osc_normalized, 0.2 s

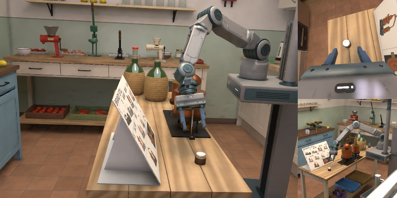R 425 586 881, -19 60 -78, 98 9 -17, 61. Base. Camera 543 1585 1231, 5 -97 -25, -100 -7 5

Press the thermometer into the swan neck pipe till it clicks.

[-0.099, 0.176, -0.168, 0.025, -0.162, 0.023, -0.11, 0.000, 0.000, 0.000]
